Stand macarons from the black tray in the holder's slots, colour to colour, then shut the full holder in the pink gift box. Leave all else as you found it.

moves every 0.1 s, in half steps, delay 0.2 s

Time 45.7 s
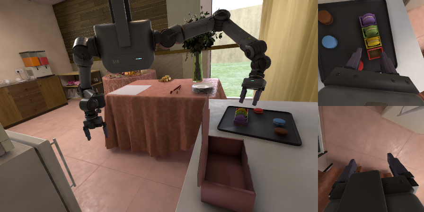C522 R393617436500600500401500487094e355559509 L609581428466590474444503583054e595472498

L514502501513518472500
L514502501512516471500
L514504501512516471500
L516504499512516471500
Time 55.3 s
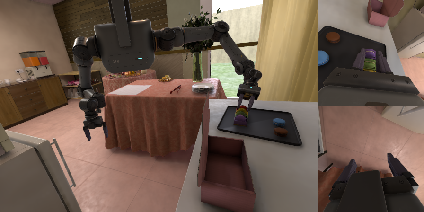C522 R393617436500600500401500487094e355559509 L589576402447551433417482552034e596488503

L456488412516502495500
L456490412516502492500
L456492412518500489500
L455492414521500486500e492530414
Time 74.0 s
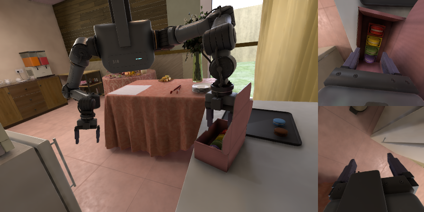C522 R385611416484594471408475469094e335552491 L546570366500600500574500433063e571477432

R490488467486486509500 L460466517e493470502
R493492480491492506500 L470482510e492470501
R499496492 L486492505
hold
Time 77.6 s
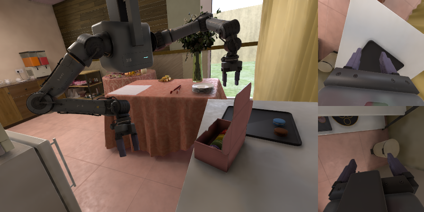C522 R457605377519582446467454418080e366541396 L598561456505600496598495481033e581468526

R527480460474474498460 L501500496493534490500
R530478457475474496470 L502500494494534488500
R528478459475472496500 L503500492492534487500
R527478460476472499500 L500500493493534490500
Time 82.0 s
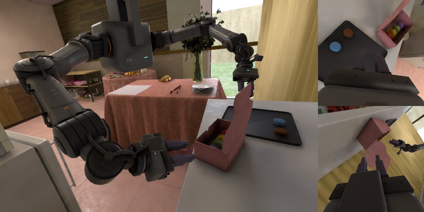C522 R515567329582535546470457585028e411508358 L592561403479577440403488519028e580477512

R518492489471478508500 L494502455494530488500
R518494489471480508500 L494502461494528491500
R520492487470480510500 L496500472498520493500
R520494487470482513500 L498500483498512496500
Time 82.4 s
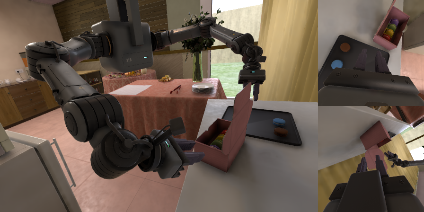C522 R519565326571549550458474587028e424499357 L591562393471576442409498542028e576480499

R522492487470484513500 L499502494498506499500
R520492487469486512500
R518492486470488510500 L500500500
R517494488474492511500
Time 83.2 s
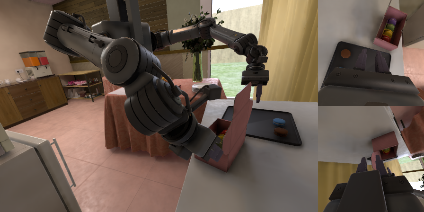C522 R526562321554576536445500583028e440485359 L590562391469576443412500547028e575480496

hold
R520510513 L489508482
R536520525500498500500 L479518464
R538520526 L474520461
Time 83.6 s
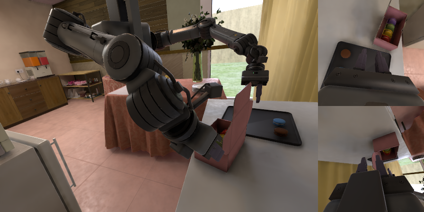C522 R529563323554577536445500583028e441485359 L589563388469576443412499548028e574481495

R531512518 L482514467
R519508512 L490508480
hold
hold
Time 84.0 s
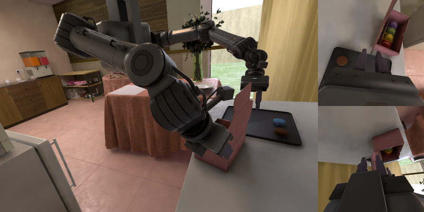C522 R535566326553577536444500583028e445488361 L585566382469576443412500547028e571485488

R500500500500500500472 L499500502500498500472
hold
hold
hold
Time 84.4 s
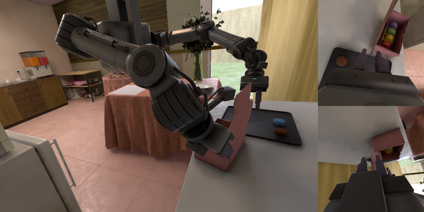C522 R535566326553577536444500583024e445488361 L585566383470576443412499547028e571484489

hold
hold
hold
hold
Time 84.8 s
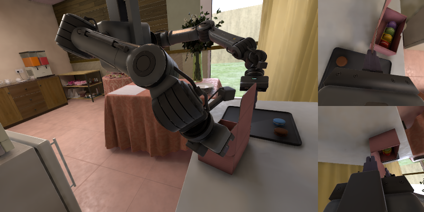C522 R535566326553577536444500583001e445488361 L585566383470576443412500547001e571485489

hold
L502500501
R498500499
L502500501500500500500
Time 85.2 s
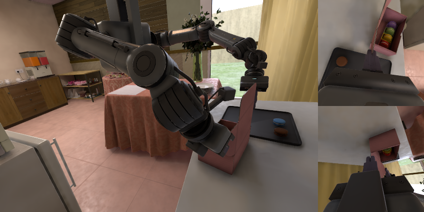C522 R535566326553577536444500583001e445488361 L585566383469576443412500547001e571485489

hold
hold
R492502507500516500500 L494500505500484500500
R486502515500534500500 L483500510500466500500
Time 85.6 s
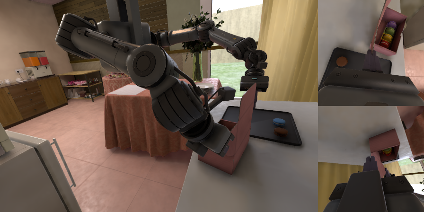C522 R535566326554577535445500584001e445488361 L585566382470576443411500546001e571485489

R482500521500540500500 L476500512500460500500
R483500522500538500500 L476500512500462500500
R489502522500538500500 L478500509500462500500
R492500521500540497500 L480500507500462500500
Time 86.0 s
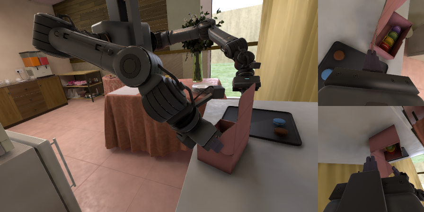C522 R532566331562577518471500596001e428486357 L580566385488576436402500518001e576481497

R490500523500538497500 L479500504500462500500
R493500522500538500500 L478502503500462500500
R497500520500538500500 L477502500500462500500
R499502522501538498500 L477500500500462500500
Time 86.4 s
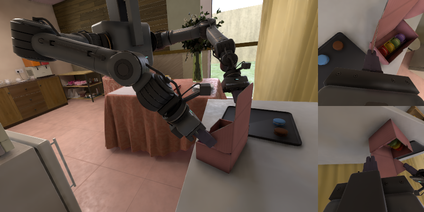C522 R530566336565576501497501600001e417487356 L576566386505576435400501492001e576481499

R498500523501538498500 L477500498500464500500
R499500522500538500500 L478502496500464500500
R503500522498538499500 L478502496500462500500
R504502521500536497500 L479502494498462499500
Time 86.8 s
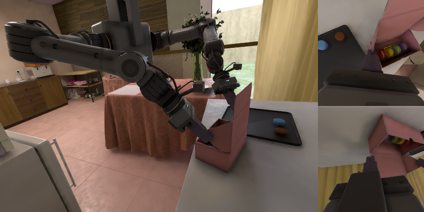C522 R530566341563576482526501596001e415489356 L571566385524575439407501464001e574481493

R504506521496534492500 L479506494494464495500
R502510521491532486500 L479510494487468490500
R502514521489530482500 L480514497484470485500
R503516520486526479500 L481516498482472484500e468530453
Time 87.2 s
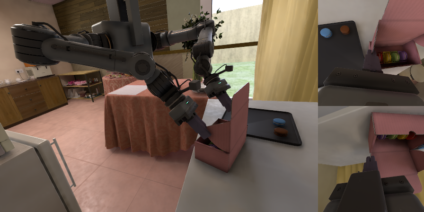C522 R531567345560571463551502586001e419491356 L566567384543571444420501440001e568485484

R501518516484522475500 L484518498478478483500
R500520513483518472500 L487520498477484480500
R499522512484510475500e516514502 L489522502478490479500
R497522508481502478500e530502503 L492520504480496480500
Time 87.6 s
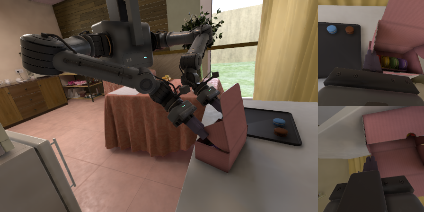C522 R531571349564551442567500574001e421498356 L562571384564551442433500426001e562493475

R496514502486498485500 L498514503486500485500
hold
R500502497500500500500
L501500498
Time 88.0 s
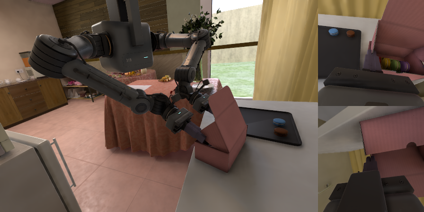C522 R530574350568540439567500574001e426498357 L562574384568540439433500426001e559497473

L500500500502500501515
hold
hold
hold
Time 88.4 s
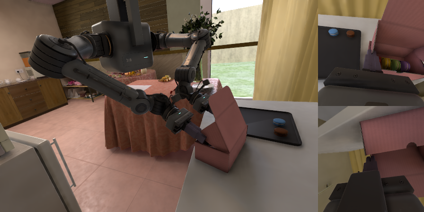C522 R530574350568540439567500574001e425498357 L562574384568541439433500426013e559496473

hold
L495498504
L490496510
L481488516
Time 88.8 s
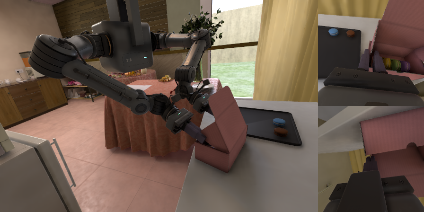C522 R530574350568540439567500574001e426498357 L561573384568541439433500426016e559497473

L469476522501504498539
L464462521502510497500
L462448514505516496500
L463436502506524495500
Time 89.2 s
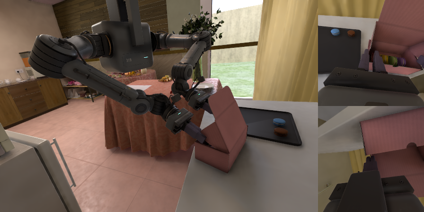C522 R530574350568540439567500574001e426498357 L554567389565541436429502430016e562498476

L466430489509530494500
L470432480510532493500
L472434474510534493500
L476440469512534494500
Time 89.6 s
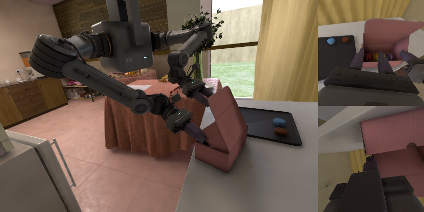C522 R530574350568540439567500574001e426498357 L547552386551543425415510448055e564481478

L479446464512534494500
L481450458510534493500
L485454456509534494500
L489460454509534494500e494458515
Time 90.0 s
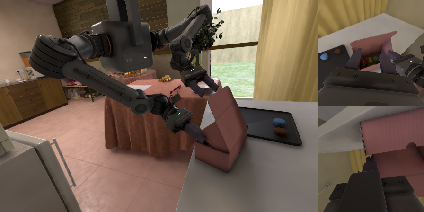C522 R530574350568540439567500574001e426498357 L543541379535547419406518469055e562463482

L490466453510536493500e490464510
L492470451510536493500e490480503
L494476451510534493500
L499482452511534496500
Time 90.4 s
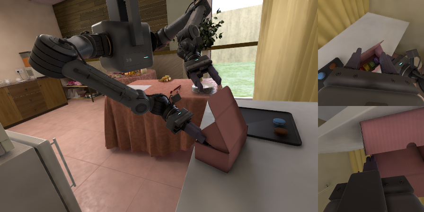C522 R530574350568540439567500574001e426499357 L540533367514553416403525500055e560456484

L500486453511534496500
L502490454510534493500
L503496452510534493500
L505502456510534493500
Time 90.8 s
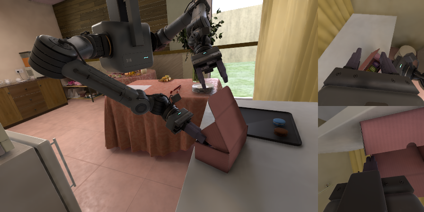C522 R530574350568540439567500574001e425499357 L540530358497558419407528524055e558457481

L507506460510534493500
L508510466510532493500
L509516472509532494500
L504518481508528496500e484542468
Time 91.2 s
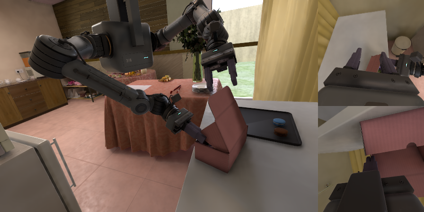C522 R530574350568540439567500574001e425499357 L542531348479566428420530552055e553462473

L499518492507520498500
L494516501504512498500
L492512507502506497500
L487512510
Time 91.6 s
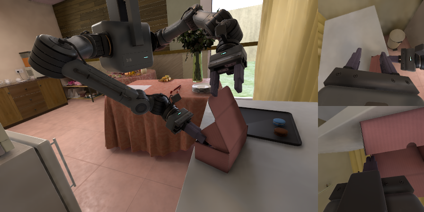C522 R530574350568540439567500574001e426498357 L542535346470570435429529563055e550469468

L482514517500500500500
L477522520
L475532524
L476548522
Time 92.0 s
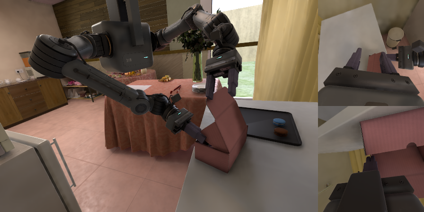C522 R530574350568540439567500574001e426498357 L538539350471570435429530564055e552467470

L482558517
L492560507
L504560498e504548491
L513552490e502552491
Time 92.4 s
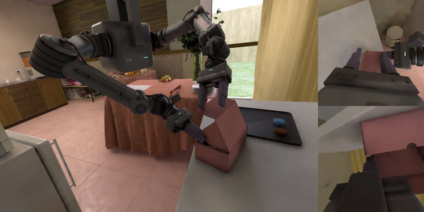C522 R530574350568540439567500574001e426498357 L535549353470570435429530564055e554472470

L519544484e492548484
L522534481e484538481
L523522480e483532482
L509506492e496520495
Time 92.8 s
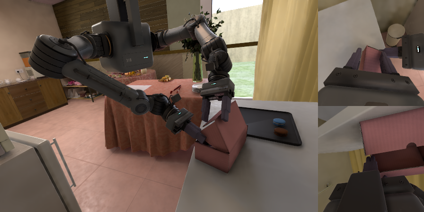C522 R530574350568540439567500574001e426498357 L538559350470570435429529564055e552482467

L490490510
L480476520
R500502503500500500515 L477464520
L482470514
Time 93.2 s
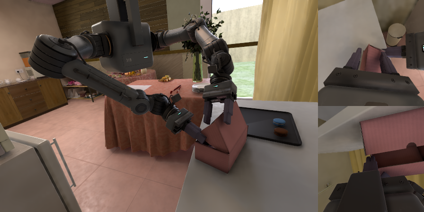C522 R530574349568540439567500574001e426498357 L537558351470570435429529564055e554482468

L492486507
hold
hold
hold
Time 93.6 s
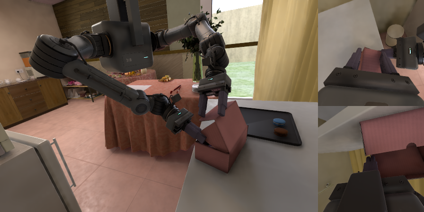C522 R530574350568540438567500574015e426499357 L535554352470570435429530564055e555478470

hold
R496496502
R488494509e486504499
R479490512e470508500
R468486513e461508498
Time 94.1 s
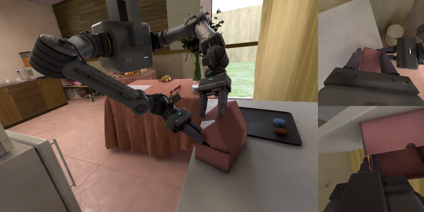C522 R529573350568540439567500574016e425499357 L535554352470570435429530564055e555478470

R464484508500496503500e450508497
R465488496501492506500e437504500
R476492485500486507500e435500504
R490498477499478512500e442492504
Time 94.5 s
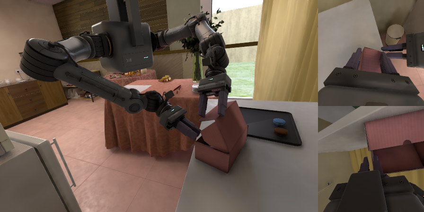C522 R523570352568542440566501575016e413500356 L535554352470570435429530564055e555478470

R501502476502472511500
R507504478504468508500
R510506483506468502500
R514506485508468493500
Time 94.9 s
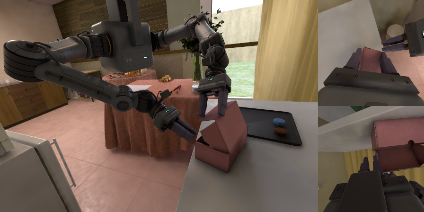C522 R521570347576548456548505588016e403498357 L535554352470570435429530564055e555478470

R515506486508470486500
R516506489508474479500
R516504492508476476500
R513504492508476473500
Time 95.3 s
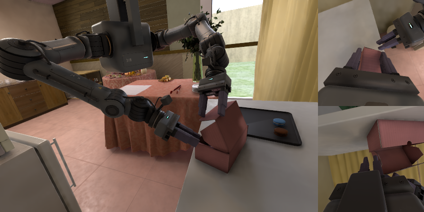C522 R524571344586544474530497595016e401499358 L535554352470570435429530564055e555478470

R513500492506480472500
R512502494505482474500
R510502497504486478500
R505500496502492484500
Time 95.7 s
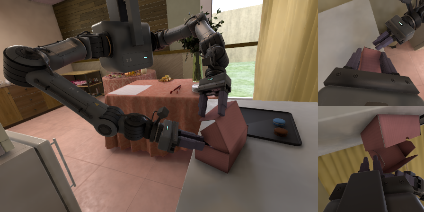C522 R527572342596526491512488599016e405505358 L535554352470570435429530564055e555478470

R502500497500496493500
hold
R500500500
hold
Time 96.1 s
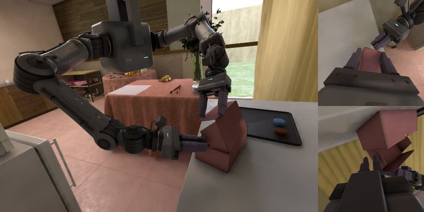C522 R528572342599517498505486599016e407509359 L535554352470570435429530564055e555478470

hold
R507506500
R519512502
R520516503
R510516503
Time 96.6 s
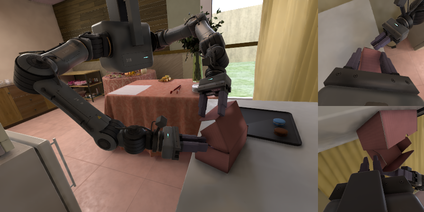C522 R530573342598517497505486599016e409510359 L535554352470570435429530564055e555478470

R503512502 L500512500
L497530500500502500500
L497542500
R499502502 L501546498
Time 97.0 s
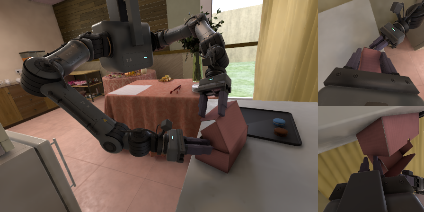C522 R532575342599517497505486599016e411511359 L535556352470570435430530565055e555480470

L505538496
L505528496
L504520498
R499502502500500500500 L499520502
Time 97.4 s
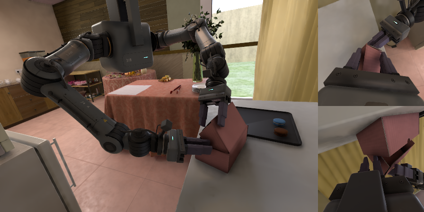C522 R532575342599517497505486599016e411511359 L535564352470570435430530565055e554486468

L496524505
L495528506
L495524504
L496520502
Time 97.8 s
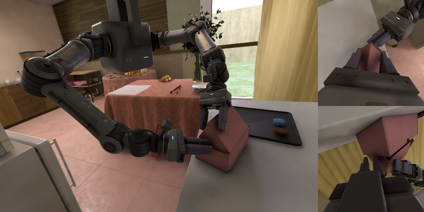C522 R532575342599516497505486599016e411512359 L535568352470570435430530565055e554488468

L494510505
L489500512
L482488517
L474476521
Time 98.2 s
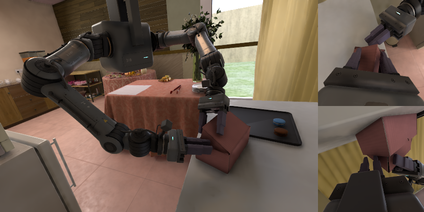C522 R532575342599516497505486599016e411512359 L534570353470570435430530564056e554489468

L474472521
L478478519
L485494514
L490510510
